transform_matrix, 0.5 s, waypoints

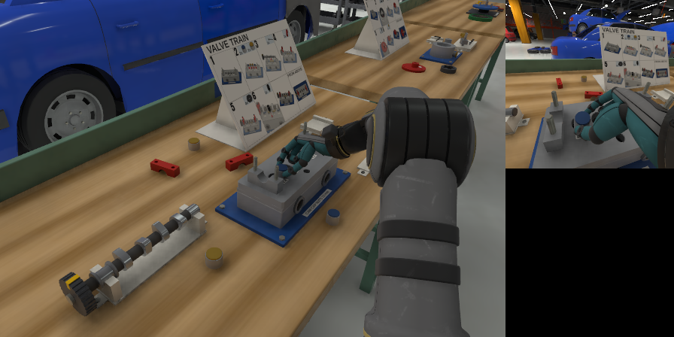R 448 -355 952, 34 57 -75, 86 -51 1, 13, tips 15 21 104, 16 55 105, 6 38 52. Base. Camera 81 190 1388, 53 -64 -56, -76 -65 3
matrix: 0.377 0.862 0.340 0.448 0.648 -0.508 0.568 -0.355 0.662 0.006 -0.750 0.952; gripper: 0.013; thumb: 0.015 0.021 0.104; index: 0.016 0.055 0.105; middle: 0.006 0.038 0.052
base: 0.000 0.000 0.000

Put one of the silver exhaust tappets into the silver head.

matrix: 0.402 0.861 0.311 0.457 0.671 -0.508 0.540 -0.350 0.623 -0.008 -0.782 0.956; gripper: 0.000; thumb: 0.017 0.042 0.098; index: 0.016 0.036 0.098
